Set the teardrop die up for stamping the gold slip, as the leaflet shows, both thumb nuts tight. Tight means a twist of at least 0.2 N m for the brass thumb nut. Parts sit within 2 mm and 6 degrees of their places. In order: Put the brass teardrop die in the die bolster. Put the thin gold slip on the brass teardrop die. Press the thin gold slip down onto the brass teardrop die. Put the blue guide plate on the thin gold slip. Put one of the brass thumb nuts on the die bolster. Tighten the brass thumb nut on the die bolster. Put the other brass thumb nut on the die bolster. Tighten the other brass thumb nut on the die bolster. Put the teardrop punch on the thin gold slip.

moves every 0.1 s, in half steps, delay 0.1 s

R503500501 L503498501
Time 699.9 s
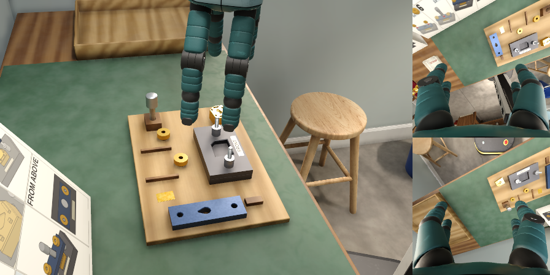C538 R513554457500600500481500402112t519434631i519566631m481566631r481434631e578512496 L508550343500600500519500598112t519566631i519434631m481434631r481566631e566513296

B500500495
B500500481
B500500462
B500500446
B500500436
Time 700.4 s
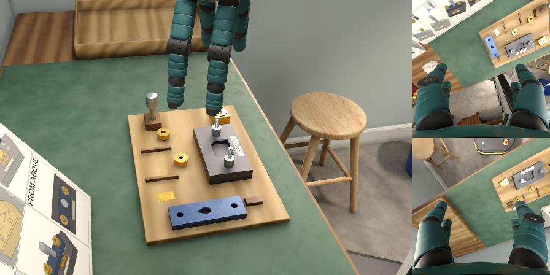C538 R518554465500600500474500403112t519434631i519566631m481566631r481434631e583512499 L504550352500600500526500597112t519566631i519434631m481434631r481566631e561513299

B500500433
B500500437
B500500447
B500500463
B500500482
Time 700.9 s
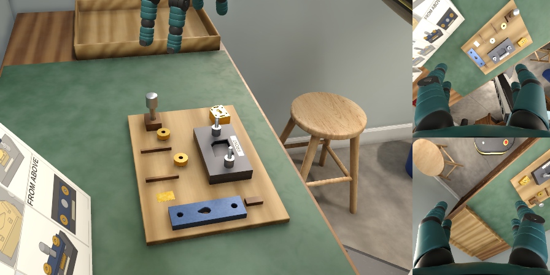C538 R535554487500600500454500411112t519434631i519566631m481566631r481434631e606512506 L498550380500600500545500589112t519566631i519434631m481434631r481566631e541513317

R501498497
hold
hold
hold
hold
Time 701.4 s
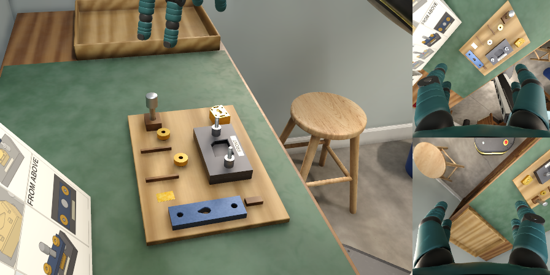C538 R536554489500600500453500412112t519434631i519566631m481566631r481434631e610512507 L497550382500600500547500588112t519566631i519434631m481434631r481566631e539513319

L507514515500506500500t500495500i500505500m500505500r500495500
L512532530500510500500t500488500i500512500m500512500r500488500e480516511
L518556549500518500500t500488500i500512500m500512500r500488500
L523572562500522500500t500489500i500511500m500511500r500489500
L526582571500526500500t500489500i500511500m500511500r500489500
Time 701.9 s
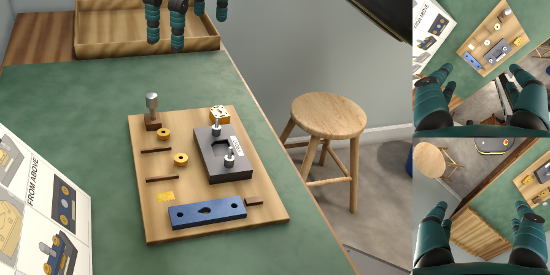C538 R536554489500600500453500412112t519434631i519566631m481566631r481434631e609512507 L499556386500600500552500585093t519554631i519445631m481445631r481555631e537514321

L528588577500528500500t500489500i500511500m500511500r500489500
L529590579502530499500t500489500i500511500m500511500r500489500
L529592581503530501500t500489500i500511500m500511500r500489500e472504556
L530592578503530501500t500489500i500511500m500511500r500489500
L529592579503530501500t500495500i500511500m500511500r500489500
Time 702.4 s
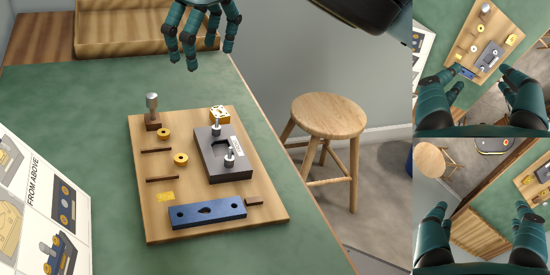C538 R536554489500600500453500412112t519434631i519566631m481566631r481434631e610512507 L504574402500600499568501573060t519537631i519461631m481461631r481539631e531516329

L530592578502530499500t500495500i500505500m500505500r500495500
L529592581502530499500i500505500m500505500r500495500
L529592581502530499500t500493498i500508498m500508498r500492498
L529592579503530501500t500499499i500502499m500502499r500498499e477524584
L527592575503530501500t500501500e480528585
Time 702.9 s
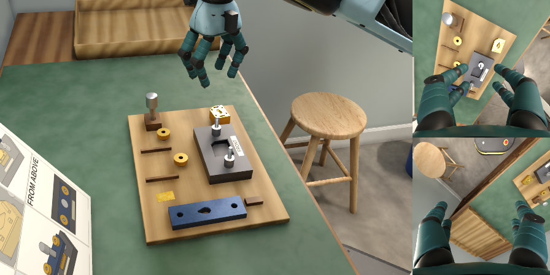C538 R536554489500600500453500412112t519434631i519566631m481566631r481434631e610512507 L509592418500600499581500558040t519528630i519472631m481472631r481528631e525519344

L526592571503530501500t500502501e483534582
L522590558503526501500e486540570
L516584543503524501500e489540554
L510572524503518501500e491536537
L506558511e493528523
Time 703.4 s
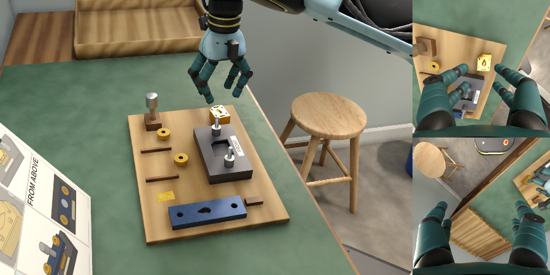C538 R536554489500600500453500412112t519434631i519566631m481566631r481434631e610512507 L513610430500600499591500542043t519530631i519471631m481471631r481530630e521526359

L503538503
hold
hold
hold
hold
hold
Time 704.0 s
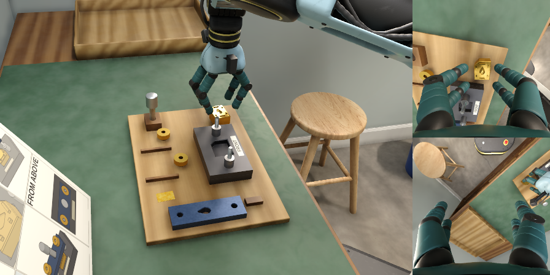C538 R536554489500600500453500412112t519434631i519566631m481566631r481434631e610512507 L514617432500600500592500539043t519530631i519470631m481470631r481530630e521529362

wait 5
L504498499
hold
hold
hold
L505510496
L507522496500502500500
L507530496
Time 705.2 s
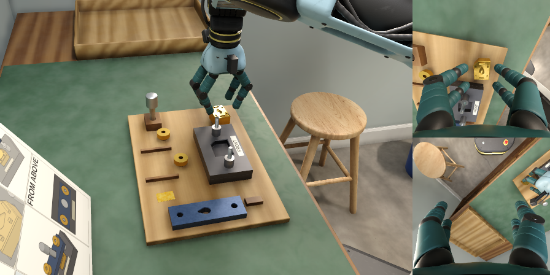C538 R536554489500600500453500412112t519434631i519566631m481566631r481434631e610512507 L514617431500600500592500539043t519530631i519470631m481470631r481530630e521529362

L503530497
L501526497
L501520497
hold
hold
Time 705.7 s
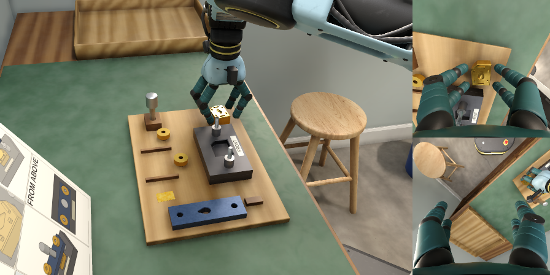C538 R536554489500600500453500412112t519434631i519566631m481566631r481434631e610512507 L514623431500600500592500538043t519530631i519470631m481470631r481530630e520532363

L502502499
Lt500494500i500505501m500505501r500495501
Lt500488500i500511501m500511501r500489501
Lt500488500i500511500m500511500r500489500
Lt500498499i500503499m500503499r500497499
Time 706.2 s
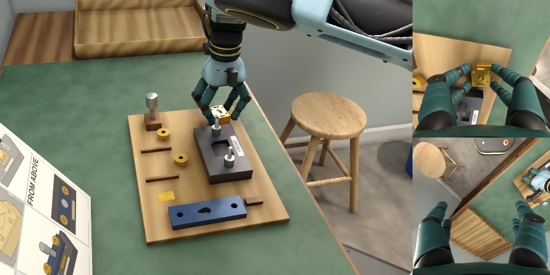C538 R536554489500600500453500412112t519434631i519566631m481566631r481434631e610512507 L514623431500600500592500538030t519522632i519476631m481476632r481524631e520532364

Lt500495498i500509497m500509497r500492497
Lt500490496i500517494m500518494r500484494
Lt500487495i500520492m500521492r500480492
Li500519493
Lr500482493
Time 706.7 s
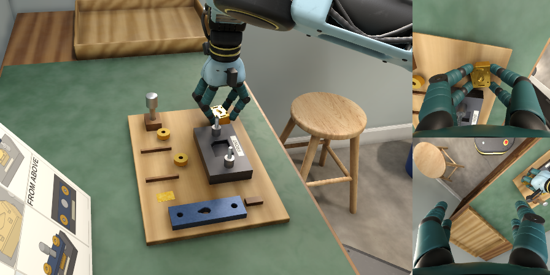C538 R536554489500600500453500412112t519434631i519566631m481566631r481434631e610512507 L514623431500600500592500538025t519520630i519479630m481478631r481521630e520532364

hold
Lr500481493
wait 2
L501470497500502500500
L502442493499504498500
L503412476499510498500e509458463
L502398451497514499500
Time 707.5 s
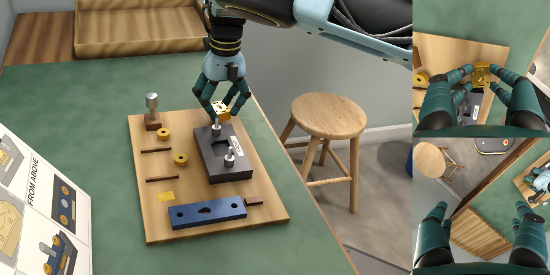C538 R536554489500600500453500412112t519434631i519566631m481566631r481434631e610512507 L514619431500600500593500537025t519520630i519479630m481478631r481523630e520531362

L502406417495518497500
L503424389495518497500
L504450372492520496500
L503476370493520498500e516518379
L504518398493520498500
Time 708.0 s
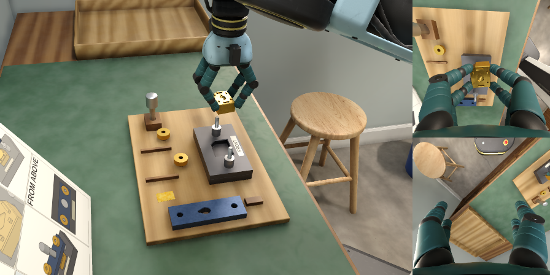C538 R536554489500600500453500412112t519434631i519566631m481566631r481434631e610512507 L515603413501600497597500526025t519520630i519479630m481478631r481523630e523524344

L502556432495516497500e496552451
L503574465495512497500e488554483
L501570485
L503546495
hold
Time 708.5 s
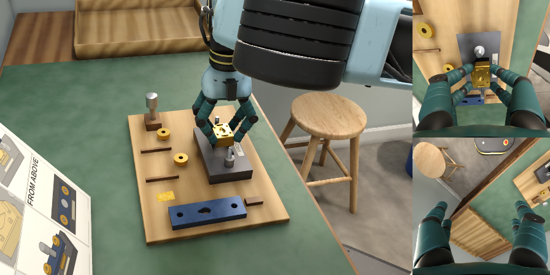C538 R536554489500600500453500412112t519434631i519566631m481566631r481434631e610512507 L515614401502600494599499516025t519520630i519479630m481478631r481523630e523532333

hold
hold
hold
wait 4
L502498499503502501500
L504500499508502504500
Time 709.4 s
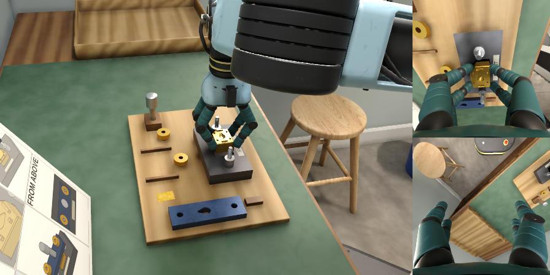C538 R536554489500600500453500412112t519434631i519566631m481566631r481434631e610512507 L515616401502600494599499516025t519520630i519479630m481478631r481523630e522534333

L504504499510502505500
L504506499
L504510499
L502512499
L502512499
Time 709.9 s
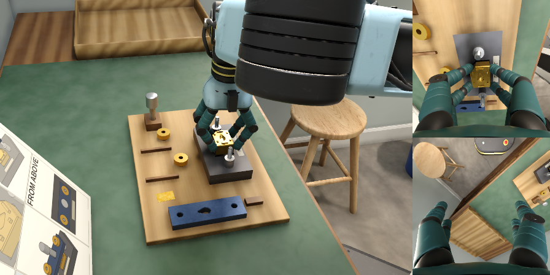C538 R536554489500600500453500412112t519434631i519566631m481566631r481434631e610512507 L515617401500600498599500515025t519520630i519479630m481478631r481523630e523535331

L502512499t500490497
L502512499
L502512499
L503510501
L502498499
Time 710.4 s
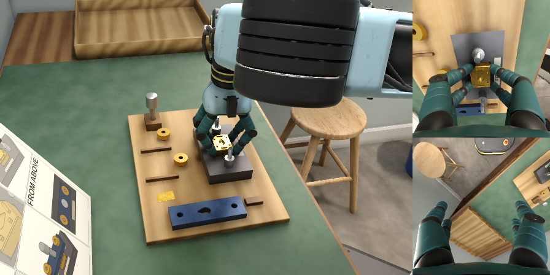C538 R536554489500600500453500412112t519434631i519566631m481566631r481434631e610512507 L515620401500600499599501515025t519520630i519479630m481478631r481523630e522536331

hold
hold
hold
hold
hold
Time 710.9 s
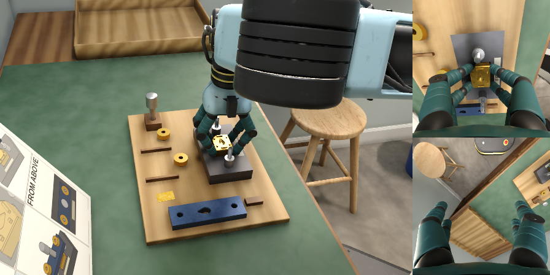C538 R536554489500600500453500412112t519434631i519566631m481566631r481434631e609512507 L515620401500600499599500515025t519520630i519479630m481478631r481523630e522536331

Lt500495499i500509497m500510497r500489497
Lt500501500i500501500m500501500r500501500
Lt500502500i500498500m500498500r500502500
Lt500504500i500496500m500496500r500504500
Lt500506500i500494500m500494500r500505500
Lt500506500i500494500
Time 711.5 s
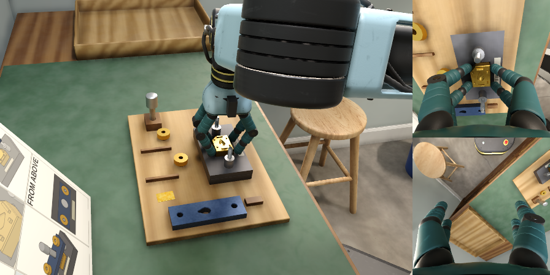C538 R536554489500600500453500412112t519434631i519566631m481566631r481434631e610512507 L515619401500600499599500515032t519523630i519476631m481475631r481526631e522536331

Lr500502500
hold
L503494501
L503486501
L503476501t500501500
L502470499
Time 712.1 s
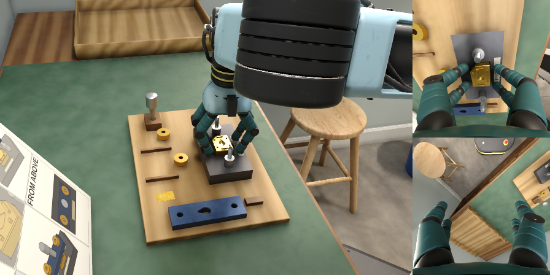C538 R536554489500600500453500412112t519434631i519566631m481566631r481434631e610512507 L515619401500600499599500515042t519528630i519471631m481471631r481529631e522536331

L504474499
L502482499
hold
L502496499
hold
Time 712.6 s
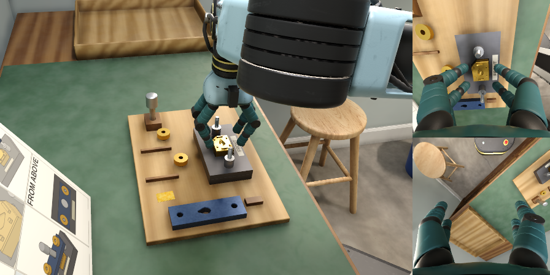C538 R536554489500600500453500412112t519434631i519566631m481566631r481434631e610512507 L515615401500600499599500515043t519529630i519471631m481471631r481529631e523534330

hold
Lt500502501i500498501m500498501r500502501
Lt500511503i500489503m500489503r500511503
Lt500520503i500476503m500476503r500524503
Lt500527500i500469500m500469499r500529500
Lt500524498i500474497m500473497r500526497
Lt500517498i500484497
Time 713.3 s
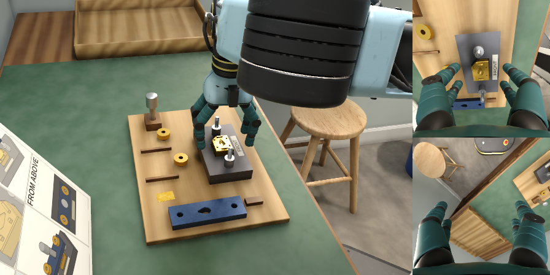C538 R536554489500600500453500412112t519434631i519566631m481566631r481434631e610512507 L515614401500600499599500515084t519549634i519450634m481450634r481550634e523534330

hold
Lt500503499
Lr500502500
L502496499500496500500t500488500i500512500m500512500r500488500
L499490498498488501500
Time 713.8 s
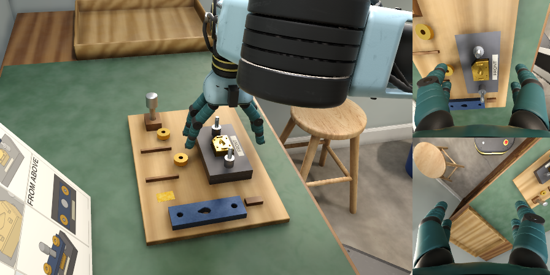C538 R536554489500600500453500412112t519434631i519566631m481566631r481434631e610512507 L515614401500600499599500515112t519566631i519435631m481435631r481565631e523534330

L496482495496480499500t500489500i500511500m500511500r500489500
L492480490494470500500t500490499i500511499m500510499r500490499
L488480483493464498500t500489499i500511499m500511499r500489498
L483484474491456497500t500489492i500511493m500511494r500489493
L477490470490452495500t500486485i500514486m500513487r500486486e503494497
